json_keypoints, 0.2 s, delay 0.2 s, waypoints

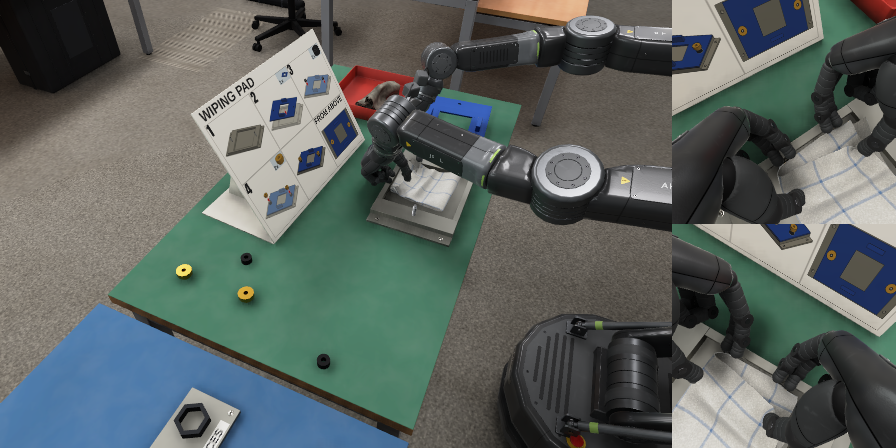R 662 -25 50, -42 35 -84, 91 13 -40, 31, tips 15 24 125, 24 70 125, 6 69 125, -10 40 66, -22 39 59. L 664 58 56, -46 -31 -83, -89 22 40, 31, tips 15 -24 124, 24 -69 125, 6 -70 125, -10 -41 66, -22 -39 59. Base. Camera 467 858 720, 28 -65 -71, -92 -40 0
{"right": {"points": [713.3, -66.6, 150.4, 639.5, -27.9, 60.4, 685.3, -21.2, 39.9], "thumb": [14.9, 23.9, 124.6], "index": [23.9, 69.5, 125.4], "middle": [6.3, 69.5, 125.0], "ring": [-10.2, 40.2, 65.7], "little": [-21.8, 39.5, 59.2]}, "left": {"points": [719.3, 95.0, 156.5, 641.8, 63.6, 66.7, 687.0, 52.3, 46.1], "thumb": [15.0, -23.8, 124.3], "index": [24.0, -69.5, 125.4], "middle": [6.3, -70.0, 124.8], "ring": [-9.9, -40.7, 65.8], "little": [-21.7, -39.3, 59.4]}, "base": [0.0, 0.0, 0.000]}

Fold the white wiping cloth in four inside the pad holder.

{"right": {"points": [715.9, -73.5, 188.7, 641.6, -35.0, 98.8, 688.6, -28.2, 77.9], "thumb": [14.9, 23.3, 124.5], "index": [23.6, 69.3, 125.5], "middle": [6.4, 70.4, 125.3], "ring": [-10.2, 41.1, 64.8], "little": [-21.1, 39.5, 58.5]}, "left": {"points": [721.6, 99.9, 193.2, 644.0, 68.2, 103.6, 689.4, 57.1, 82.8], "thumb": [14.9, -23.2, 124.2], "index": [23.9, -70.2, 125.3], "middle": [6.3, -70.2, 124.8], "ring": [-9.9, -40.8, 66.0], "little": [-21.4, -38.8, 59.5]}, "base": [0.1, -0.5, 0.001]}
